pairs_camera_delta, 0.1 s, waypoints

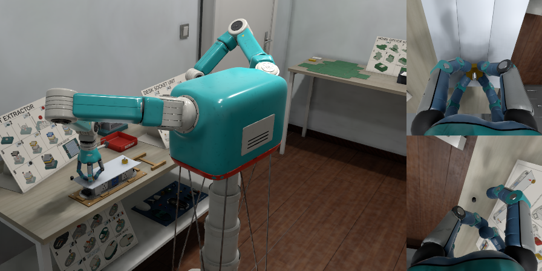R -46 -67 1993, -4 91 42, -48 -38 79, 0, tips 0 18 98, 33 0 123, 0 19 87, -33 0 123. L -428 159 1621, -4 91 41, 98 -4 19, 18, tips 0 15 122, 15 0 121, 0 -16 122, -17 0 122. Base. Camera 912, 4 -91 -41

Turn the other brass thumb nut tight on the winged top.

R: position x=+0 y=+0 z=-1 rotation rx=-0.1 ry=+0.5 rz=+0.4 thumb thumb_x=+0 thumb_y=+4 thumb_z=-9 index index_x=+0 index_y=+0 index_z=+0 middle middle_x=+0 middle_y=+0 middle_z=+4 ring ring_x=+0 ring_y=+0 ring_z=+0 | L: position x=+0 y=+1 z=-2 rotation rx=-0.3 ry=+5.5 rz=+2.3 grip=-14 thumb thumb_x=+0 thumb_y=-29 thumb_z=-23 index index_x=-35 index_y=+0 index_z=-30 middle middle_x=+0 middle_y=+39 middle_z=-35 ring ring_x=+38 ring_y=+0 ring_z=-34 | base forward=+0 left=+0 turn_left=+0.0
